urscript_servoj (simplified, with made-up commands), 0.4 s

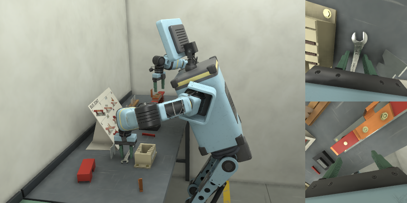R joints 133 78 -92 125 105 -103 69, 361 -366 205, 1 0 -100, -35 -94 0, 89. L joints 127 65 -123 122 -95 69 148, 399 319 13, 1 -1 -100, 100 4 0, 40. Torso joints 446. Base. Camera -72 1593 724, 23 -93 -29, -97 -23 -4
right: servoj([2.3263, 1.3655, -1.5991, 2.1902, 1.8274, -1.7914, 1.2088])
right: rq_move(48)
left: servoj([2.2202, 1.1374, -2.1545, 2.1315, -1.6580, 1.2110, 2.5863])
left: rq_move(163)
set_torso([0.446])
set_base([0.000, 0.000, 0.0000])

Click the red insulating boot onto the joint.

left: servoj([2.3156, 1.1728, -2.0766, 2.1629, -1.5485, 1.3408, 2.5622])
